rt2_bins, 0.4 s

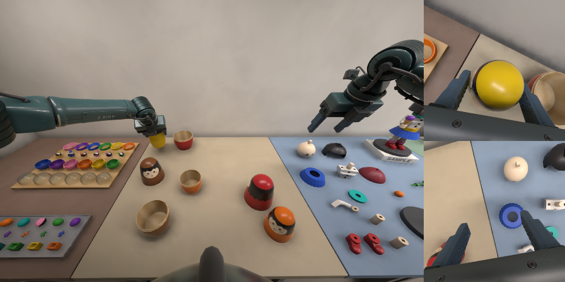R 507 -363 1024, 35 -1 -94, -1 -100 0, 75. L 668 259 899, 55 15 -82, 26 -97 -1, 69. Base. Head 0 36. Camera 117 0 1256, 81 0 -59, 0 -100 0

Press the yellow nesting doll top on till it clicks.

0 128 128 128 128 128 128 80 76 111 167 128 128 114 120 128 128 128 128 128
